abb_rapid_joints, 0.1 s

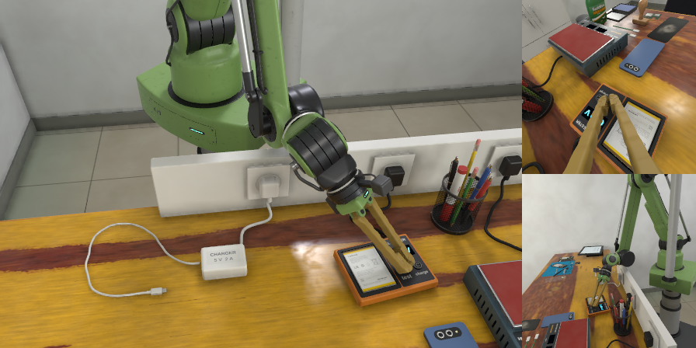R joints -65 33 164 28 53 138, 239 634 42, -8 71 -70, 99 12 0, 0. Torso joints 183. Camera 791 743 690, -60 -45 -66, -61 79 0
MoveAbsJ [-64.7,33.2,163.7,27.6,52.7,138.1], vmax, fine, tool0;
g_MoveTo 0.0;
Set_torso [182.8];

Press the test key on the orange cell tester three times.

MoveAbsJ [-64.7,33.1,163.6,27.6,52.7,138.1], vmax, fine, tool0;
